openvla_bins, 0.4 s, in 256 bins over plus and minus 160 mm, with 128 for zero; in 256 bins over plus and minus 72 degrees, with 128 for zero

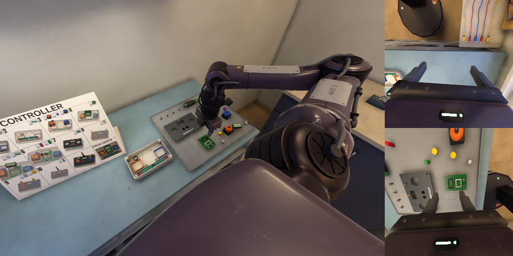R 58 7 685, -5 52 86, 57 72 -40, 51. L -398 318 277, 0 62 78, -85 41 -33, 110. Base. Head -46 52. Camera 648, 0 -62 -78

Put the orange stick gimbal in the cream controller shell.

201 100 151 119 131 126 119 128 128 128 128 128 128 255 128 128 128 128 128
